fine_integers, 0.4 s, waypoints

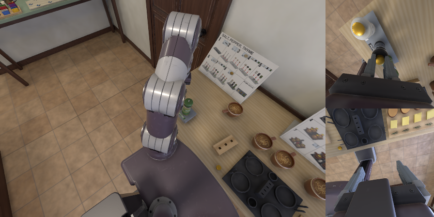R 240 -332 1173, 0 -1 -100, 0 -100 1, 94. L 350 414 1039, 0 1 -100, 78 -63 0, 25. Base. Head 55 60. Camera -21 56 1692, 29 41 -87, 82 -57 0
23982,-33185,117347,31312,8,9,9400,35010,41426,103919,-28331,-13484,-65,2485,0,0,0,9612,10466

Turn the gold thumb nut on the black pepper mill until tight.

23991,-33188,117343,31323,8,-2,9400,34964,41413,103930,-28458,-13279,-123,3585,8,-6,2,9590,10462
